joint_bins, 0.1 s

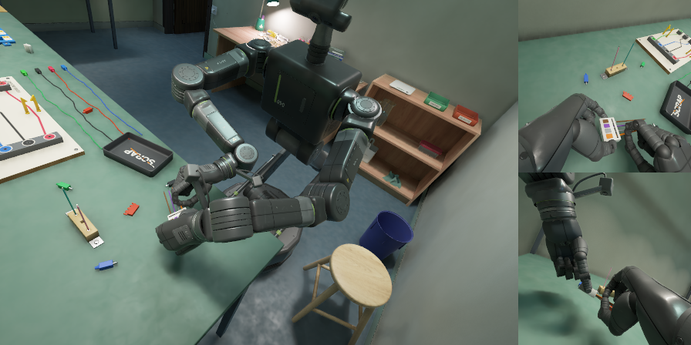R joints 91 2 -104 91 3 -96 119, 612 67 64, 70 3 -72, 70 -28 66, 0, tips 17 41 106, 19 52 107, 7 45 63, -10 43 56, -22 42 50. L joints 77 19 -37 55 76 -88 28, 636 104 73, -48 -56 -68, -87 25 42, 26, tips 15 -18 124, 17 -72 126, 7 -45 63, -10 -43 56, -22 -42 51. Torso joints 177. Base. Camera 859 400 597, -65 -37 -66, -66 71 24

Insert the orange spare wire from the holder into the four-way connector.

127 125 128 125 127 125 128 0 128 128 128 128 128 128 128 128 128 128 128 128 128 128 128 128 128 128 129 128 128 129 29 128 129 128 128 128 128 128 128 128 128 128 128 128 128 128 128 128 128 128
